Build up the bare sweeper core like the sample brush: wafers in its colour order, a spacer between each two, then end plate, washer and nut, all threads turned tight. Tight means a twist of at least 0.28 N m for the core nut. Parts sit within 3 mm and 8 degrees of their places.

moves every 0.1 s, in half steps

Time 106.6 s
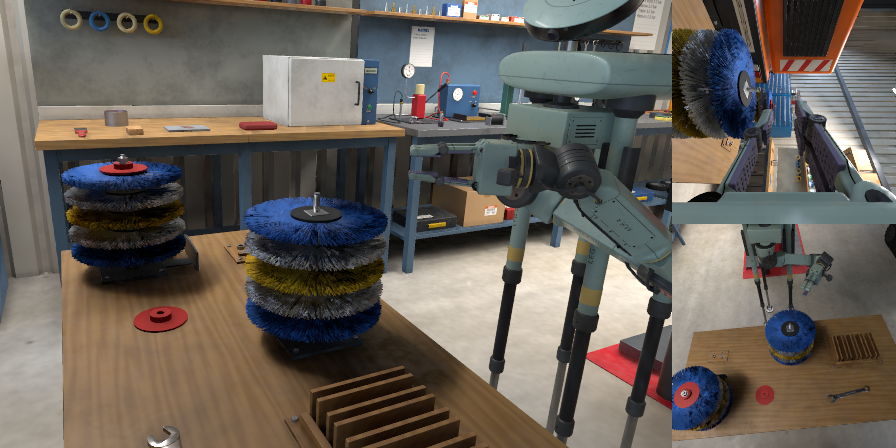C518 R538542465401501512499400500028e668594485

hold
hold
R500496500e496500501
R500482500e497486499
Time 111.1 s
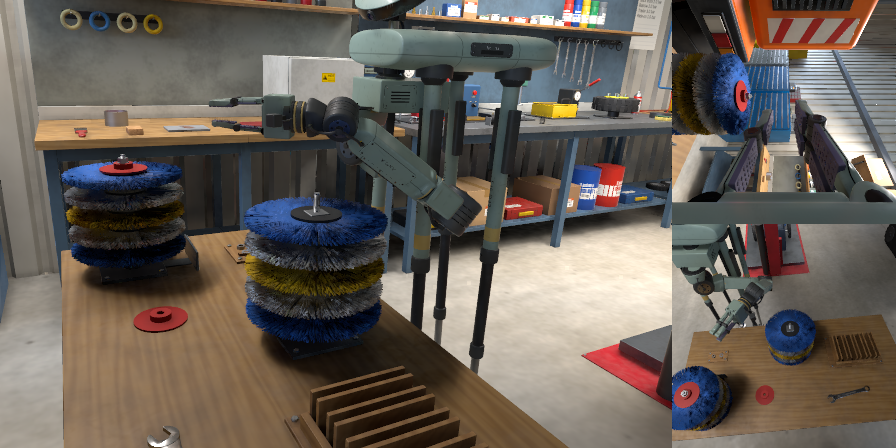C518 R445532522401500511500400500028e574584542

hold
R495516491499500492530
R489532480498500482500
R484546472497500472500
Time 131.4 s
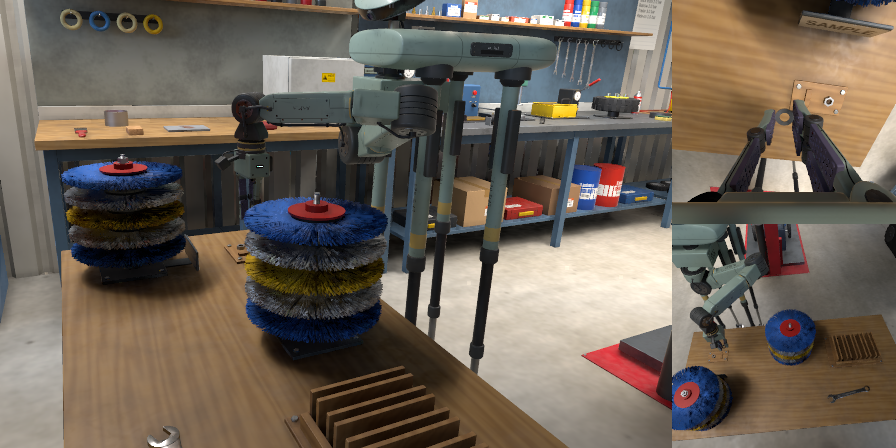C518 R456590548500600500443499582022e545528530

R535422429499476498500e540502512
R539420426500476500500
R538426424500476500500
R539428422499474498500
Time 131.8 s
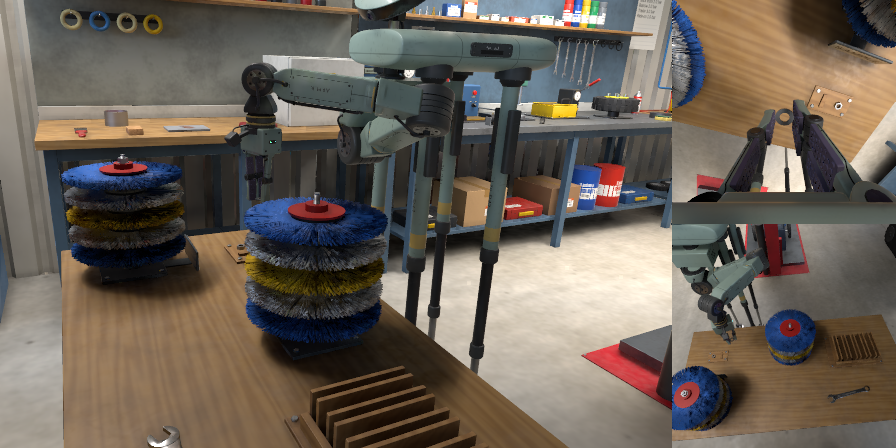C518 R464575534499600501430499571022e553527534

R542432417499474498500
R542436418499474498500
R544440412499472498500e509492508
R544444412499470498500e503496503
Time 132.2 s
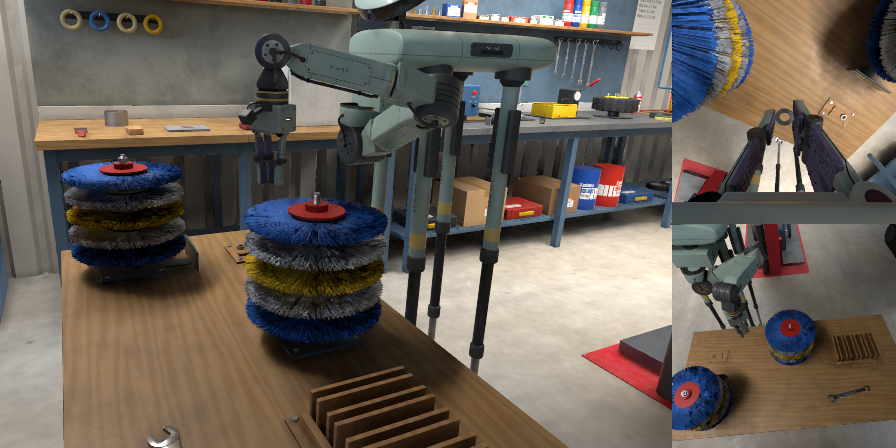C518 R472561516500600501418499557022e557523537

R546452409498470501500e501496502
R547456406497470499500e496498499
R549466406499470498500e491498497
R548474404499468498500e485498494
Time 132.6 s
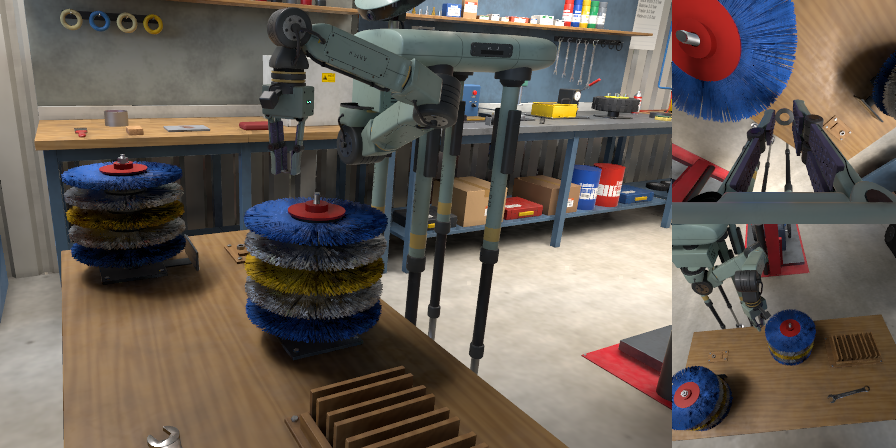C518 R482551497500600501407499538022e556523537

R549480401497468499500e479504488
R549488401497468499500
R548498402497468499500
R541506415497472499500
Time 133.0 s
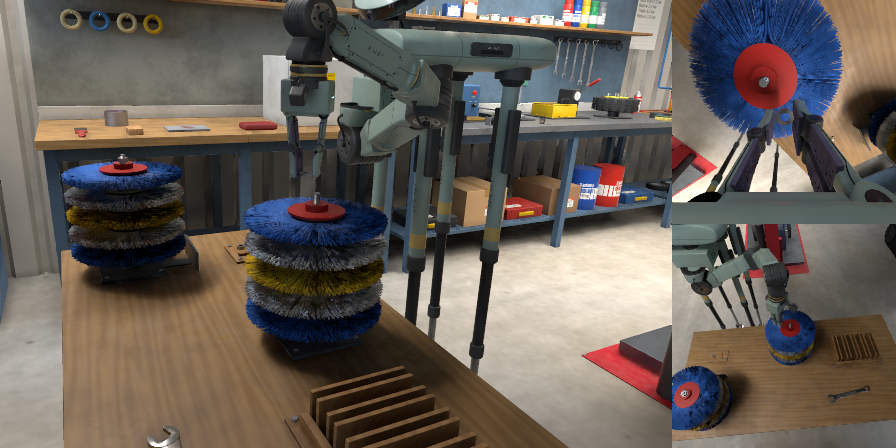C518 R492548477500600501401500516022e551523534

R529518442497480499500
R516528467497490499500
R504524486
R501512496
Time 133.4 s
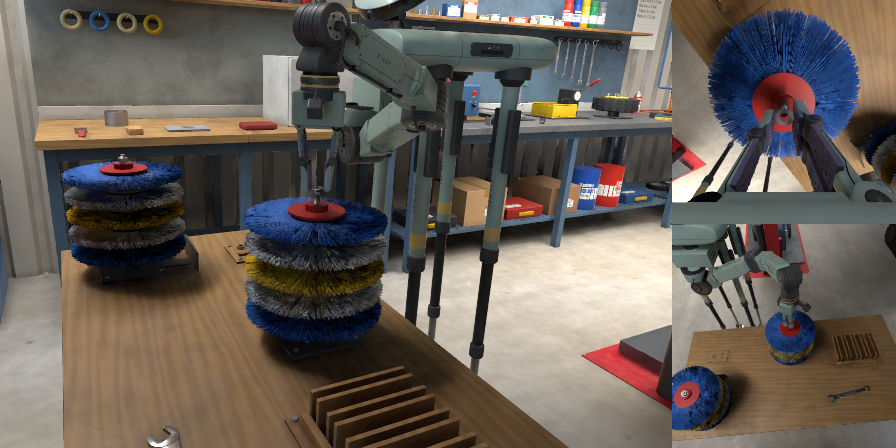C518 R496552469500600501400500506022e549525533

hold
hold
hold
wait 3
R500502500
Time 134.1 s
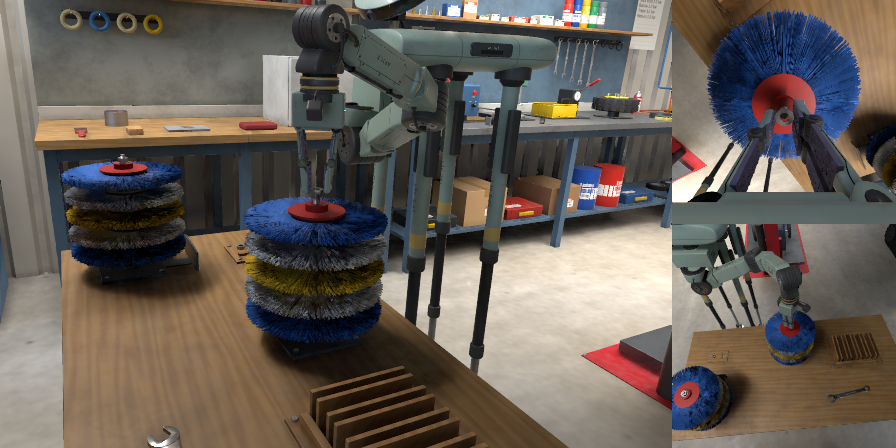C518 R496553469500600500400500507022e550525533

R503502501
hold
R500502500
R498506501
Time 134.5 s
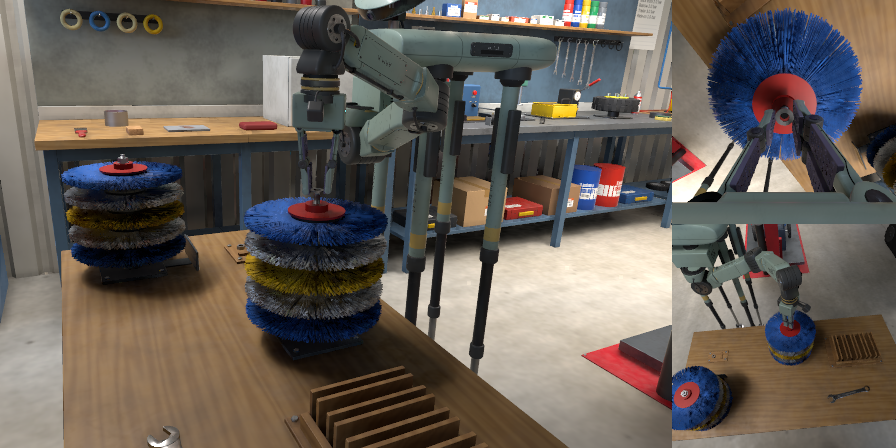C518 R496553469500600500400500507022e550525533

R500512500
R500512500
R500512500
R500512500
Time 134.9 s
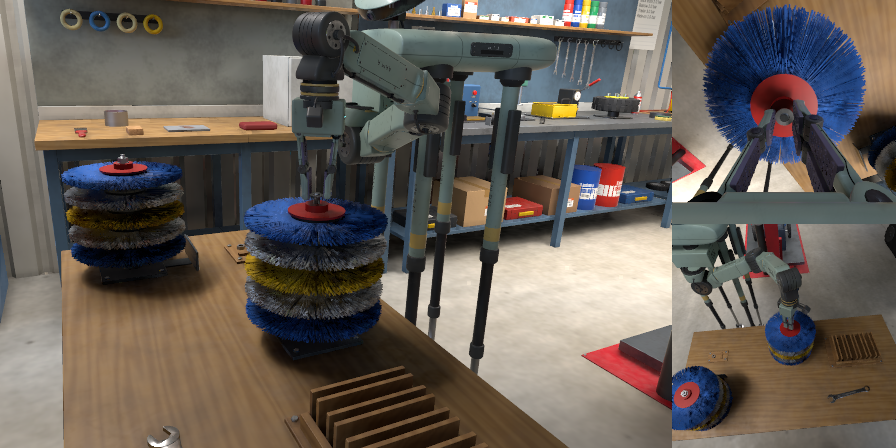C518 R496556469500600500400500507022e551526533

R500514500
R500512500
R500510500
R500506500
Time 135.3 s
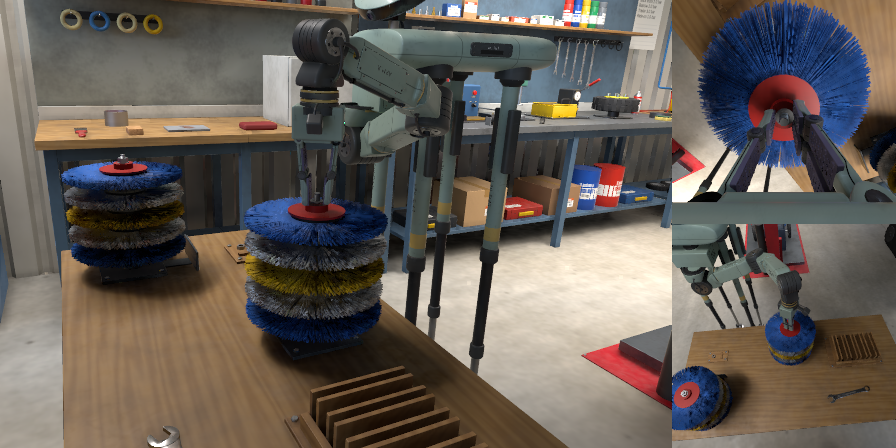C518 R496558469500600500400500507022e552528533

hold
R500500500
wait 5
R500500500500500500512
hold
hold
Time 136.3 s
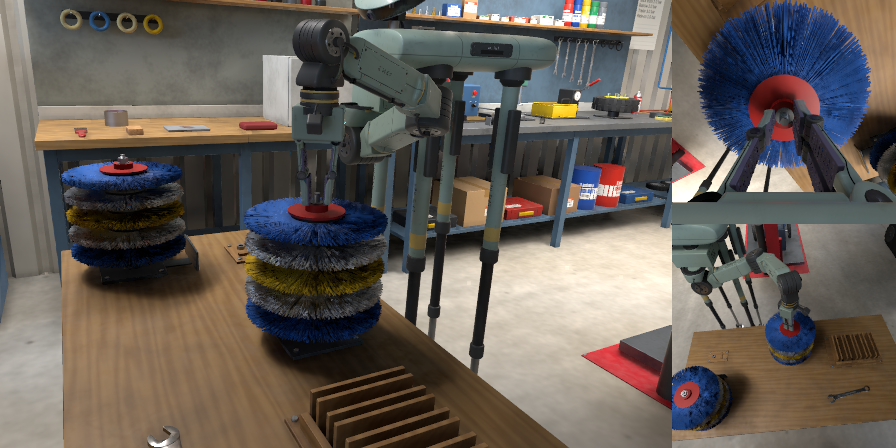C518 R496558469500600500400500507026e552528533

hold
hold
hold
R500494500
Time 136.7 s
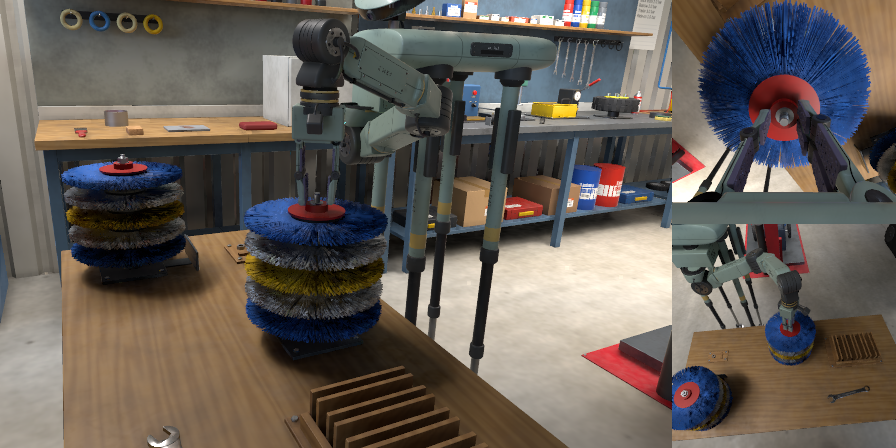C518 R496558469500600500400500507034e552528533

R500480500
R500464500
R500456500
R500464500
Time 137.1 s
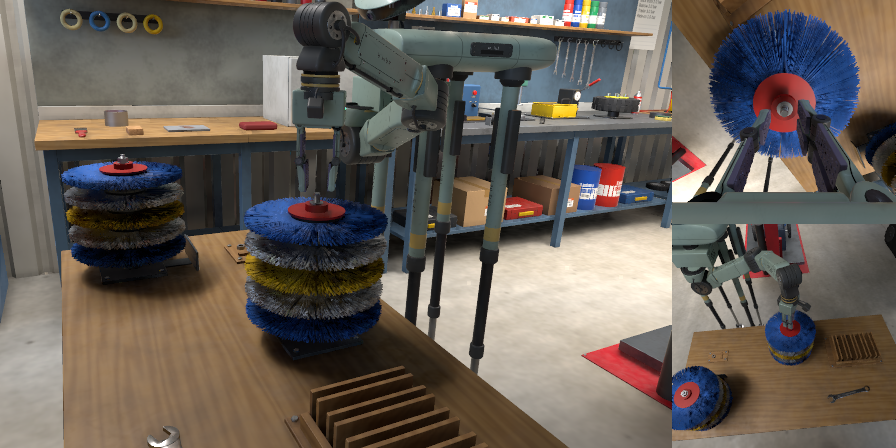C518 R496551469500600500400500506034e550525533

R500478500
R500494500
hold
hold
R489498523500500500497
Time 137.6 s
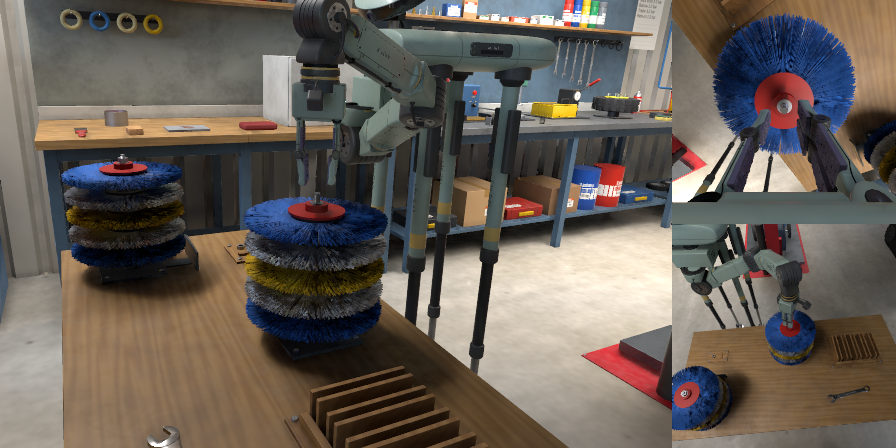C518 R496549469500600500400500507034e548523533

R476494548
R462494576
R454502589
R450512597
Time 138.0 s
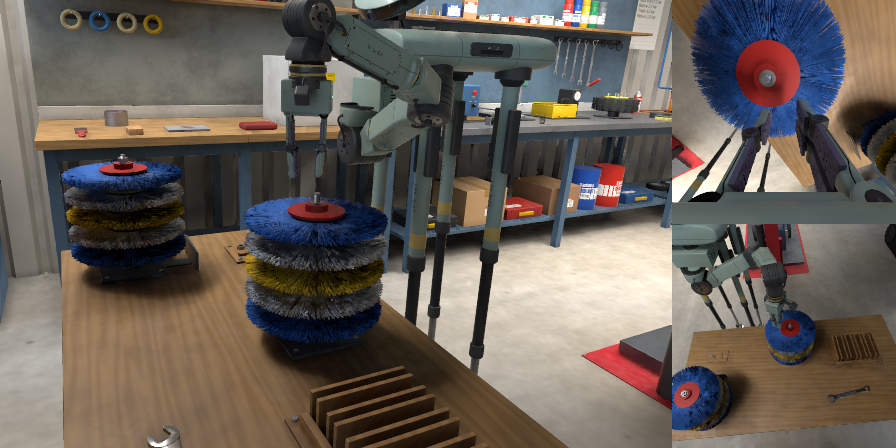C518 R489549483500600499400500507031e553522536

R450520597
R450528597
R451534594
R451540594
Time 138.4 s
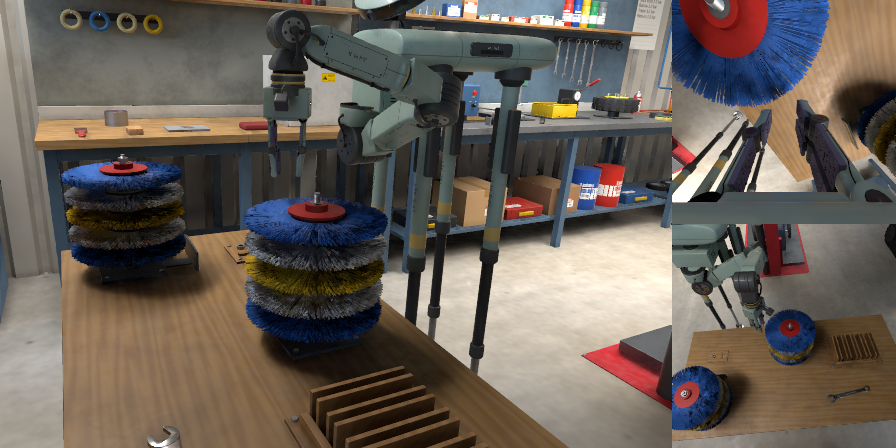C518 R479554502501600499400501507031e557522537

R453544594
R454548591
R452552592
R452554590
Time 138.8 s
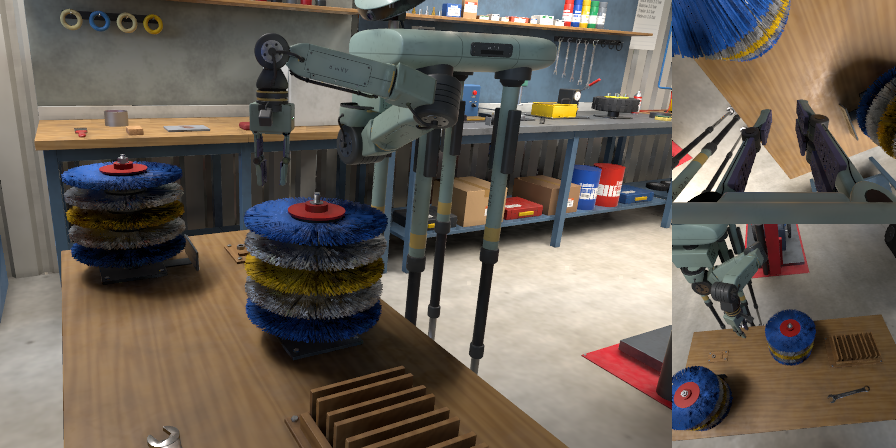C518 R470564521501600499400501507031e556523537

R453556587
R455558587e471512482
R455560587
R456560584
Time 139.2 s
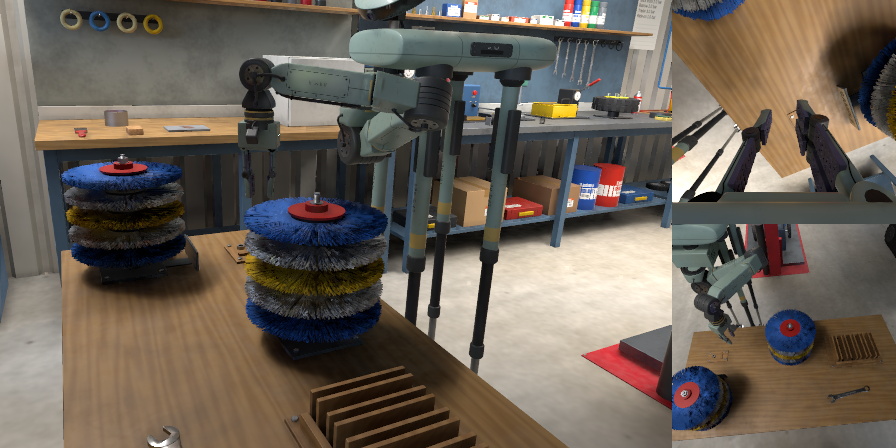C518 R461576539500600500400501507031e550525533

R456562584e451512478
R456564584e441540467
R458566582e432544468
R458566582e429530475
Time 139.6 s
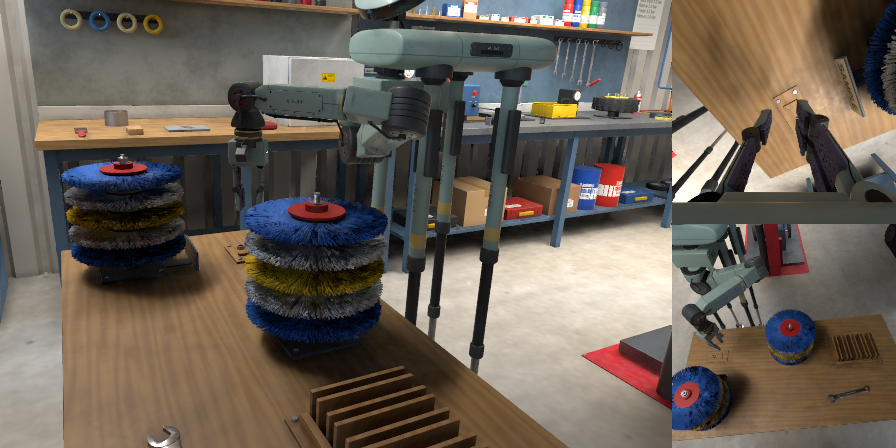C518 R452589556500600500400500507031e538530528

R459566581
R466568568
R472570556
R482564534
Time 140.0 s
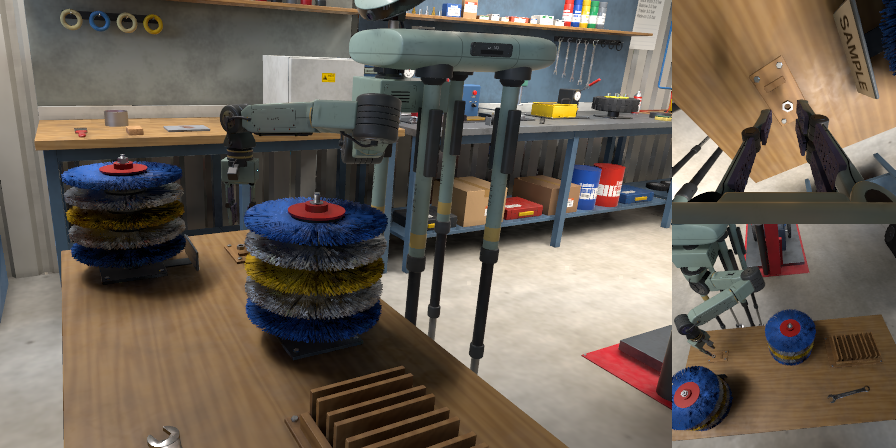C518 R445603571501600500400501506031e523533526

R492550515
R499528504
hold
hold
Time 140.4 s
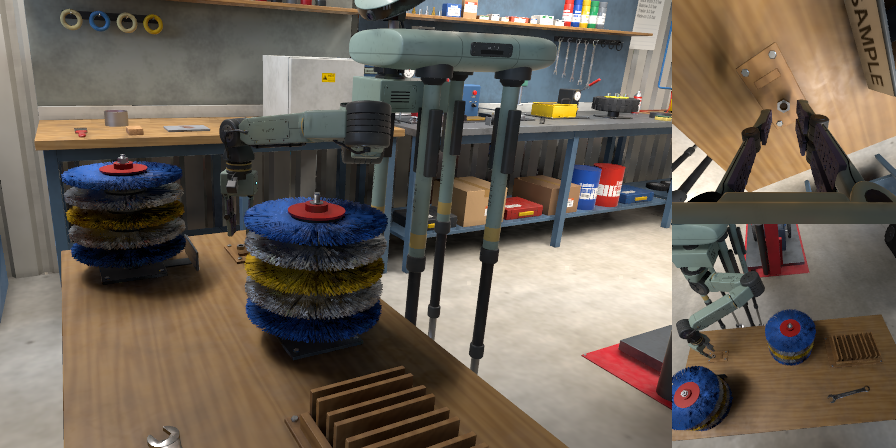C518 R444610573500600500400500507031e520535525

hold
hold
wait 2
R499516498
R499530498
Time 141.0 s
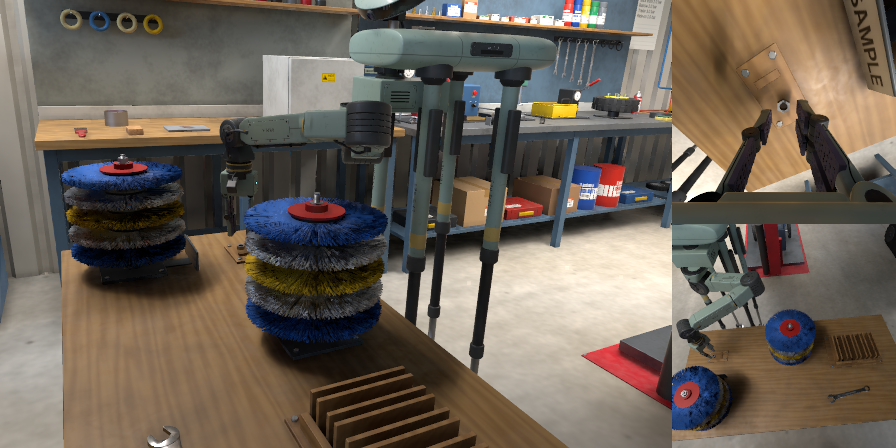C518 R444611573500600500400500507031e520536525

R501536497
R502530499
R500526500
R500520500
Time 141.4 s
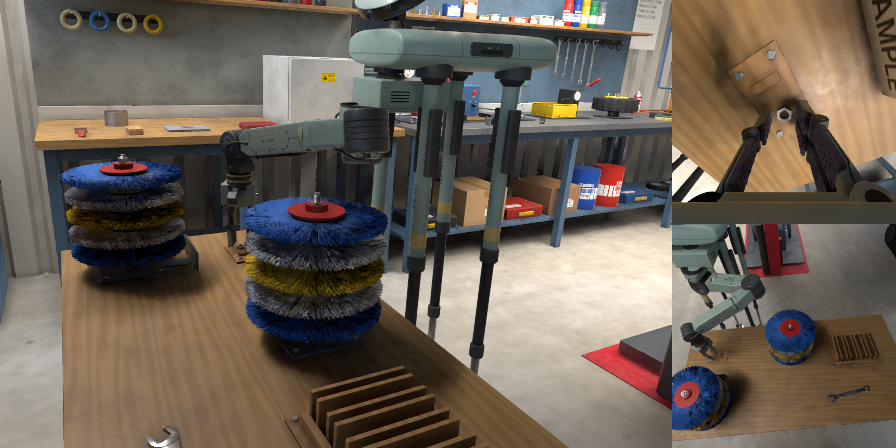C518 R444617572500600500400500507031e519539524

R500512500
R500504500
hold
hold
R500500500500500500484
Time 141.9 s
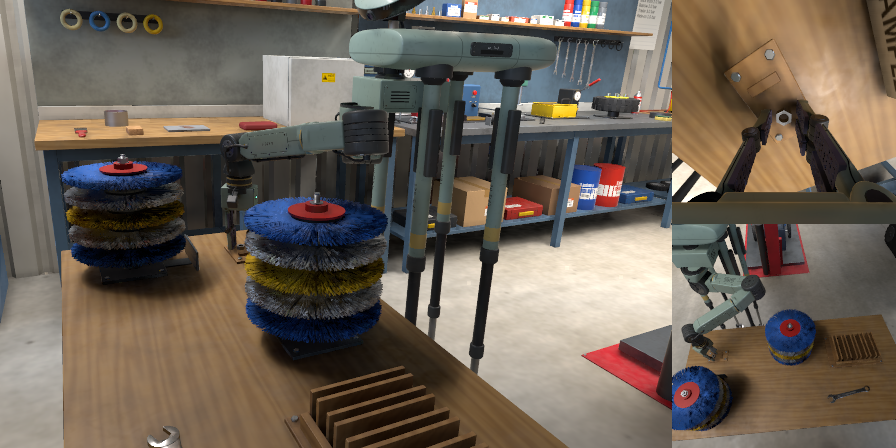C518 R444619572500600500400500507031e519540524

hold
hold
hold
hold
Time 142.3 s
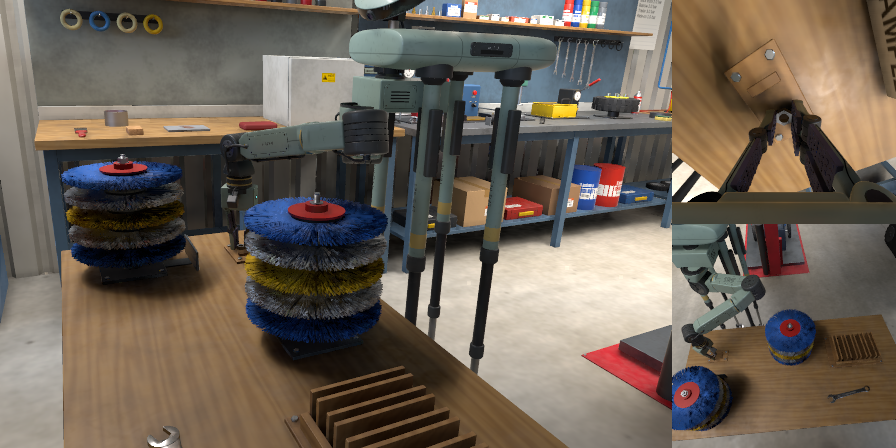C518 R444619572500600500400500507019e519539524

hold
R500486500
R500460500500498500500
R505432490500492500500
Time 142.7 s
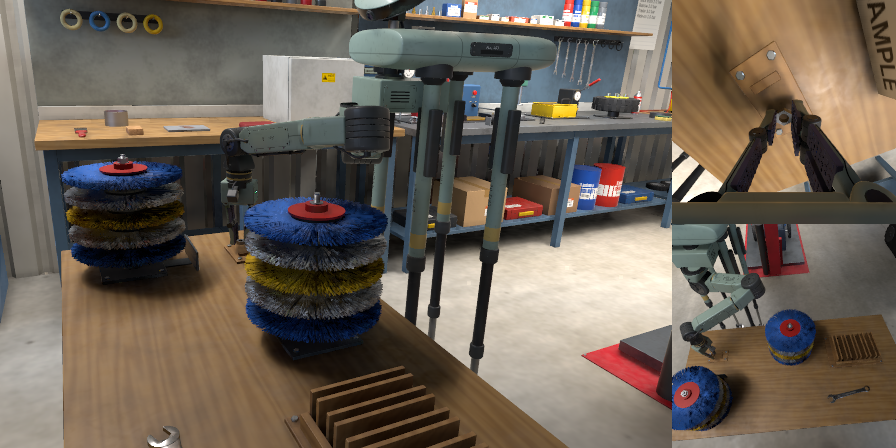C518 R444613572500600500400500506018e519538524

R511418475500482500500e541464510
R518412458500474500500e554468511
R523418448502466499500e559468514
R528420438502462499500e565466518
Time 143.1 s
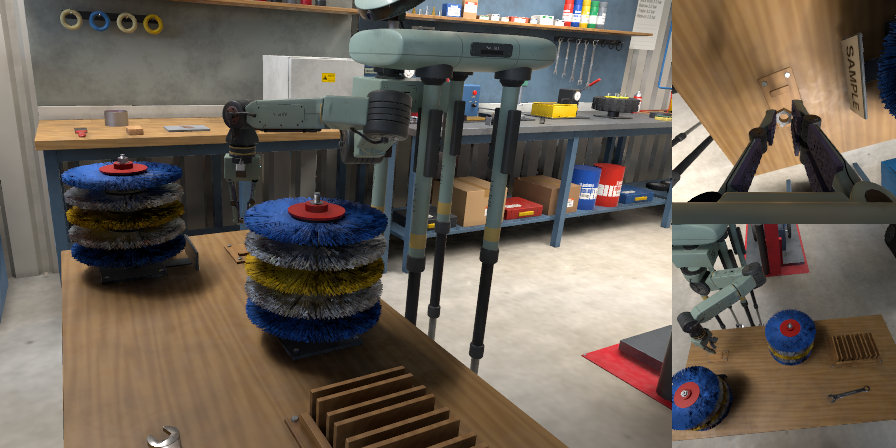C518 R448596564499600501401499486018e530531527

R529426436499460498500e556490511
R530430433499460498500e551508506
R533432428499460498500e550500511
R536434425499460498500
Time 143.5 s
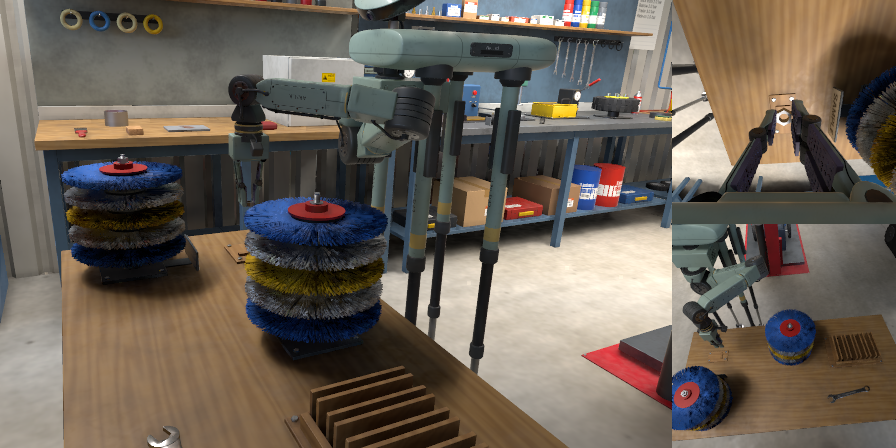C518 R455581549500600500409500459018e541529529

R535436423499462498500
R536440418500462500500
R539444415500460500500
R542446412499460498500
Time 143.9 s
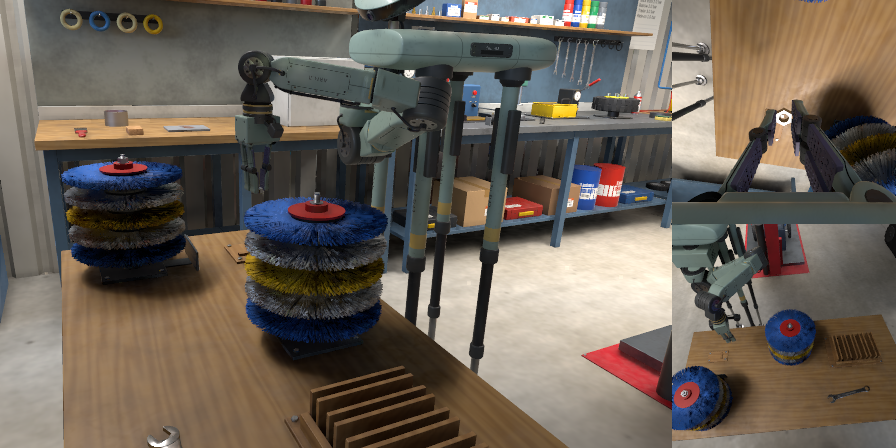C518 R462569532499600501424500435018e551524534

R542448410499462498500e524488515
R541452408500462500500e516502505
R545458407498462501500e515500506
R545460407497464499500e507502502
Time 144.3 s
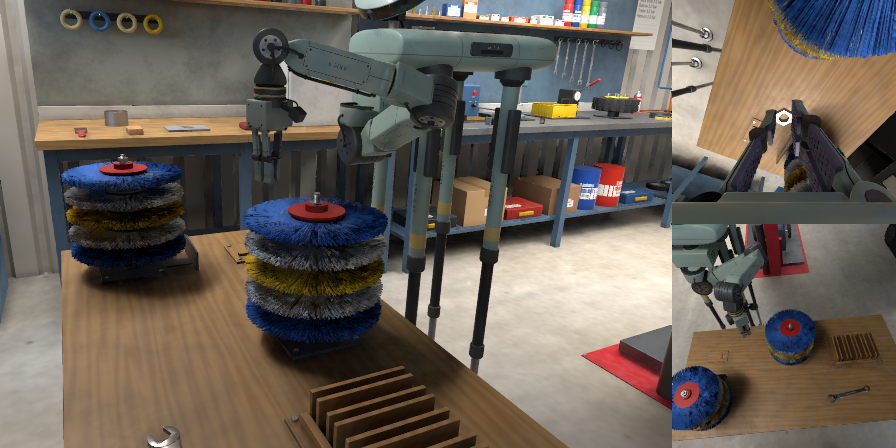C518 R471559513499600501444500417018e555523536

R546462405497464499500
R546466403499466498500
R547468400499466498500e485498494
R545472401497466499500e482504491
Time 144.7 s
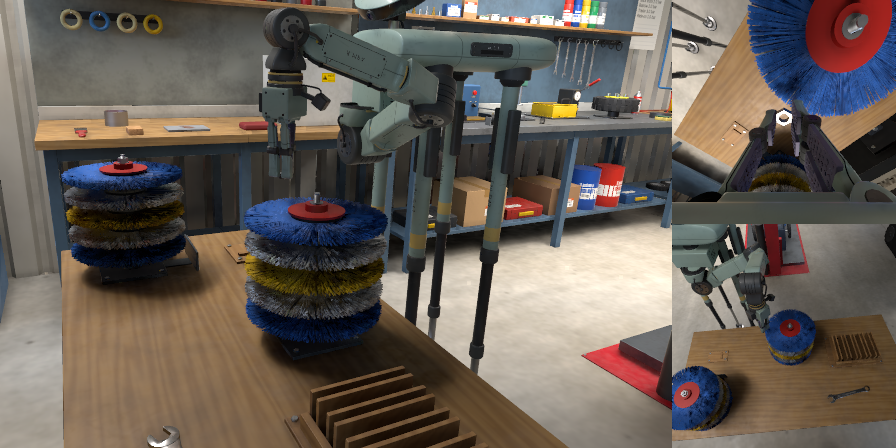C518 R481552493500600501466501406018e554523536

R547474400497466499500e476500491
R546478403497468499500e468500487
R543480408497470499500e463502485
R534494425497476499500
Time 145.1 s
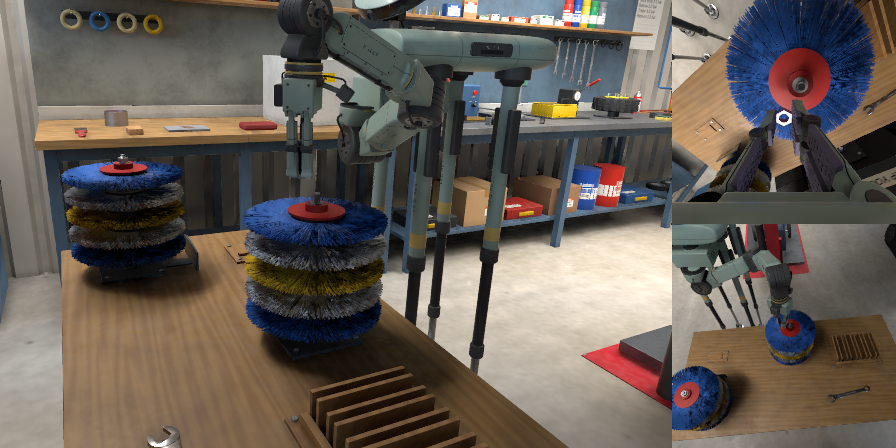C518 R490547474500600501488501401018e548523533

R522514451497484499500
R509522476e498500501
Re503498503
hold
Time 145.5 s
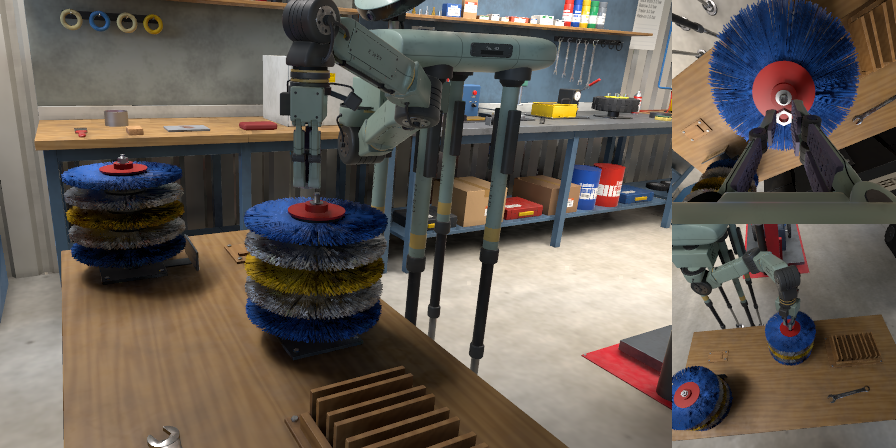C518 R492550469500600500493500400018e546523533

R498500501500500500500
hold
hold
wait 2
R502500499
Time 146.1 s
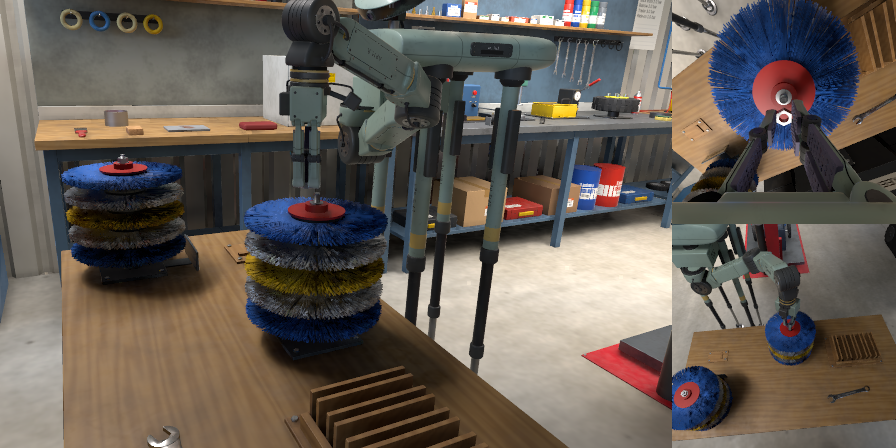C518 R492550469500600500493500400018e546523533

R506502500
R511502501
R513504500
R512504498
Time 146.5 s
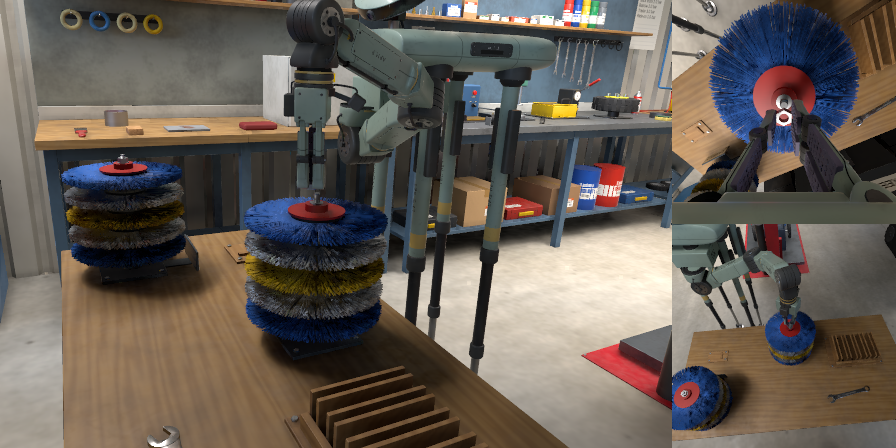C518 R494551469500600500493500400018e547524533

R512504498
R513502500
R511502501
hold
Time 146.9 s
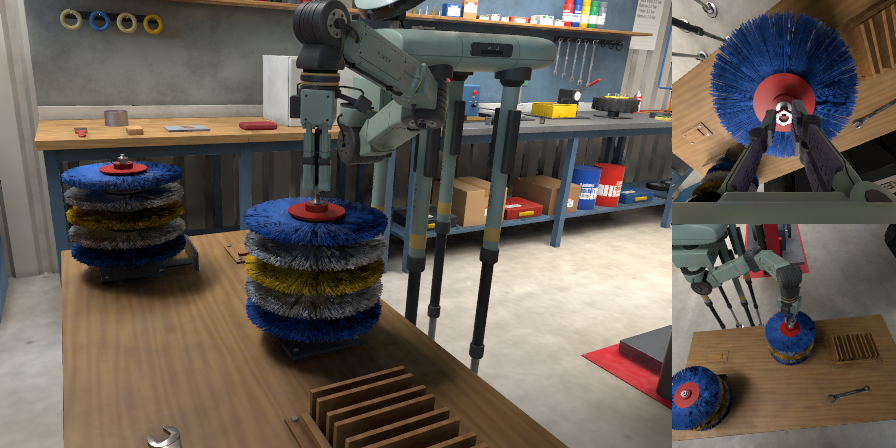C518 R496551469500600500493500400018e549524533

R500504500
R500506500
R500510500
R500512500
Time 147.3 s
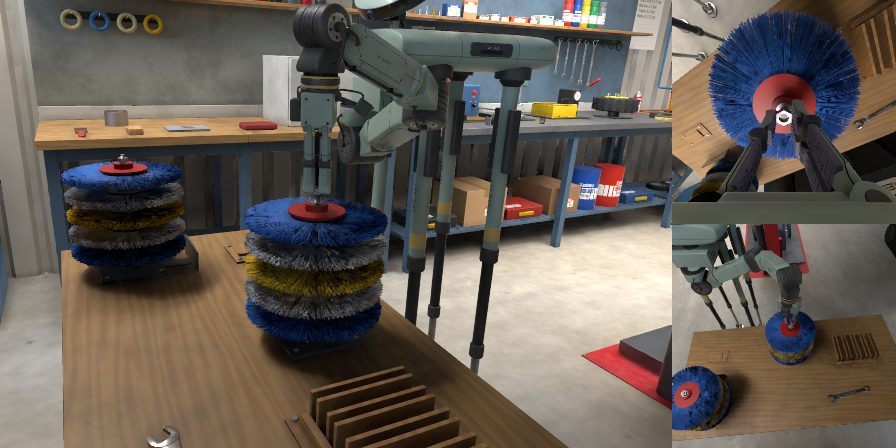C518 R496553469500600500493500400018e550525533

R500512500
R500512500
R500508500
hold
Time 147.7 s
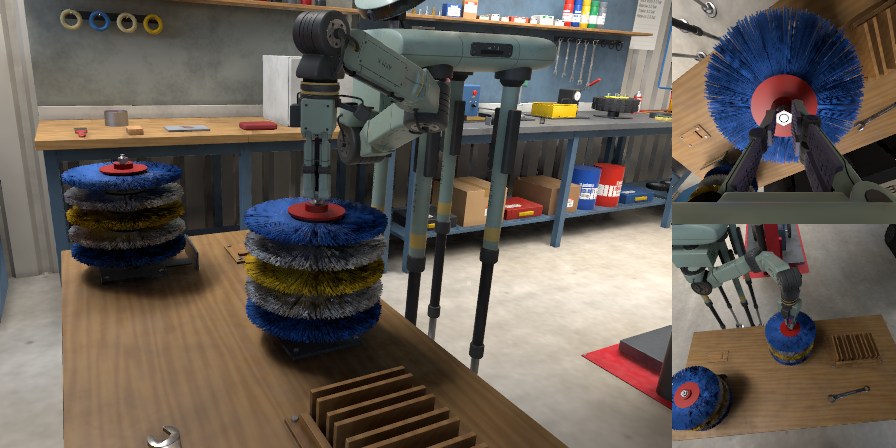C518 R496555469500600500493500400019e551526533

hold
R500500500501546502500
R500500500501592502500
R500502500501614502500
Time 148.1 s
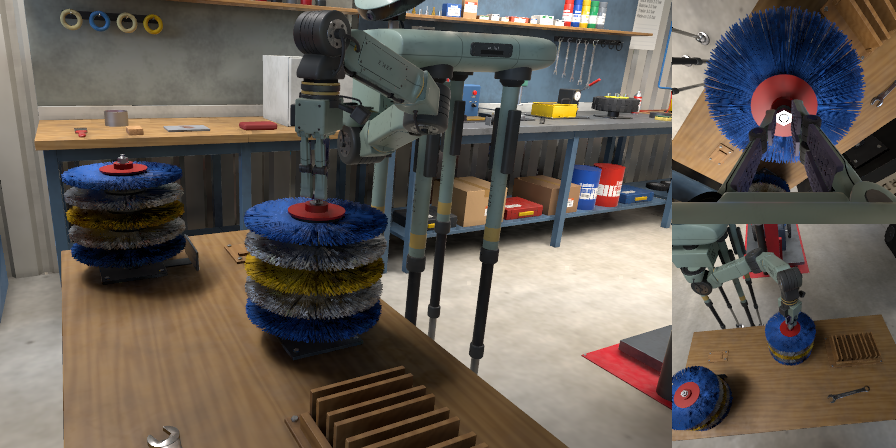C518 R496555469500600500454500411018e551527533

R500502500500616500500
R498500501500616500500e501494504
R500500500500616500500
R501502502501616502500
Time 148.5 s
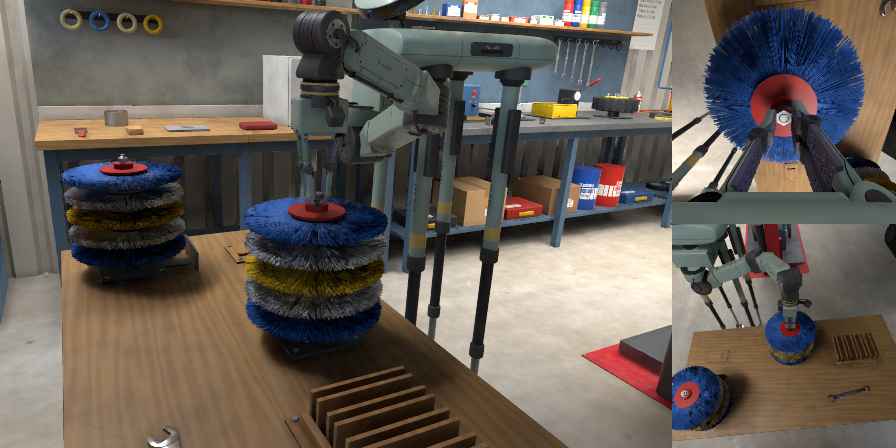C518 R496555469500600500403500474018e551526533

R501500502501616502500
R501500502500614500500
R501500502500616500500e502490506
R501500502500618500500
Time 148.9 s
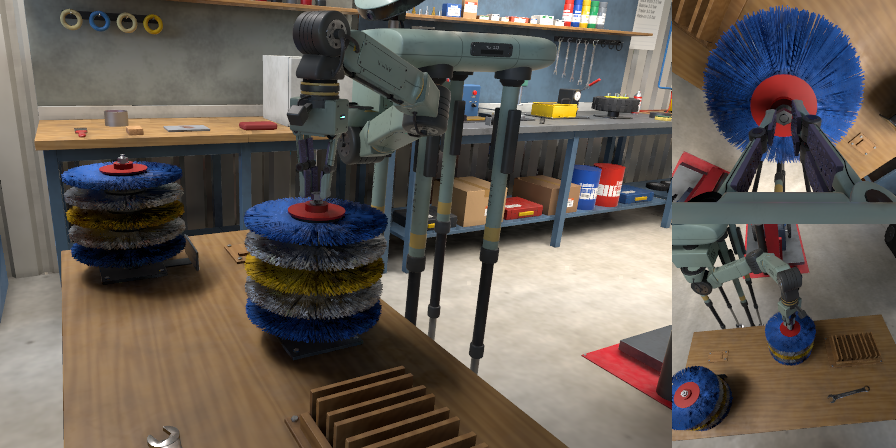C518 R496555469500600500415500553018e551527532

R503500501500616500500
R503500501500616500500
R503500501500614500500e499502498
R503500501500614500500e502488506
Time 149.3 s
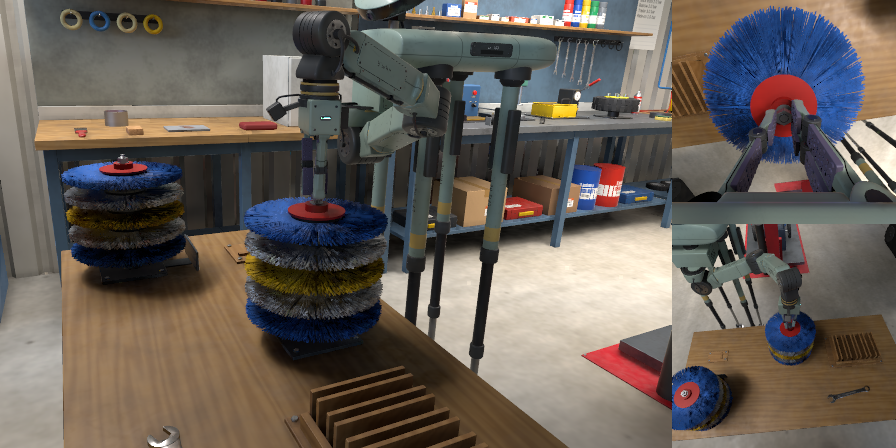C518 R496555469500600500482500598018e551528532

R502500499500616500500
R502500499500616500500
R502500499500616500500
R502500499500614500500e501496502
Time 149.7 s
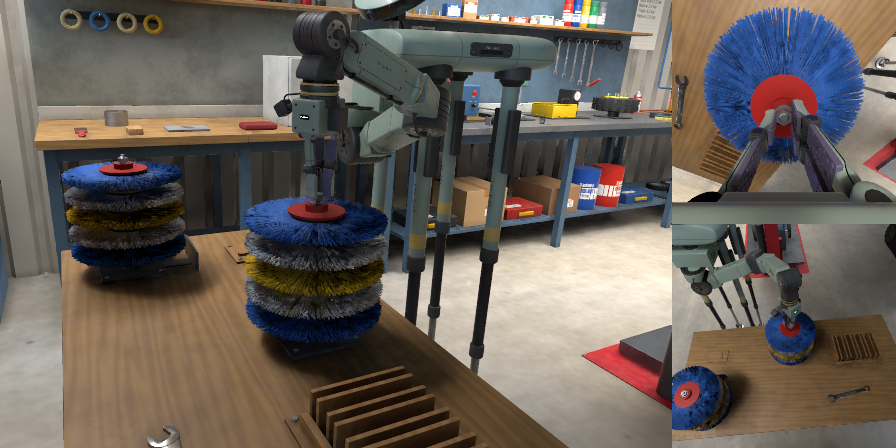C518 R496555469500600500560500580018e551528532

R502500499500616500500e502488506
R502500499500616500500
R502500499500616500500
R501500497500614500500
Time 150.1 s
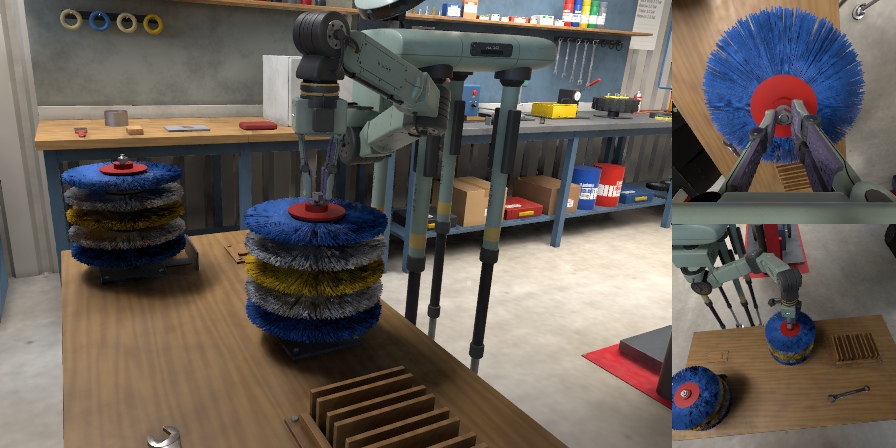C518 R496555469500600501599500510018e551527533

R501500497498610501500
R501500497499572503500
hold
R499500498500504500500
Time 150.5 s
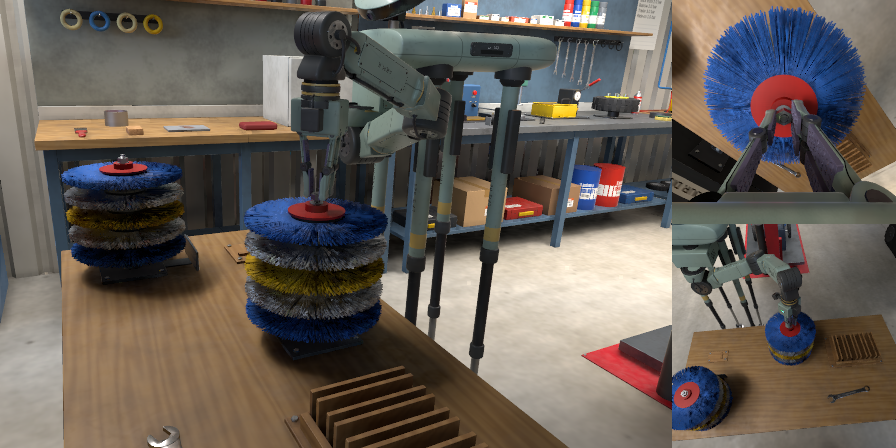C518 R496555469499600501595501469018e551529532

hold
R499500498499498498510
R499500498500498500508
hold
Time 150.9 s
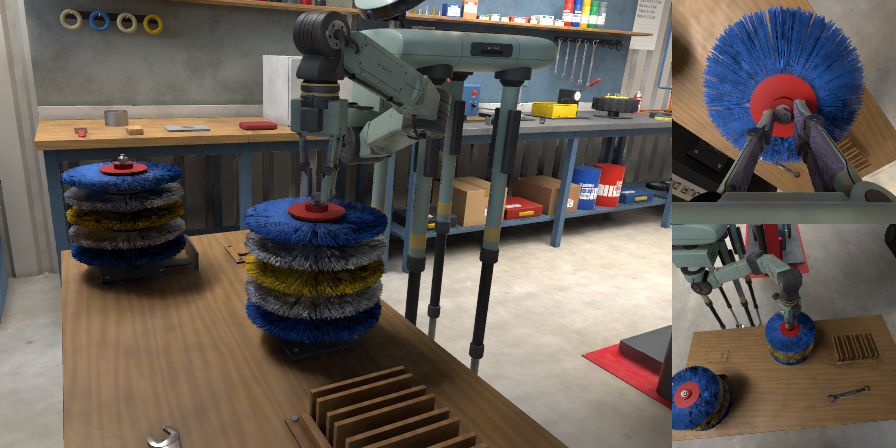C518 R496555469500600501595500469027e550529532

R500500500
R500500500500492500500
R500500500499456498500
R500500500499414498500
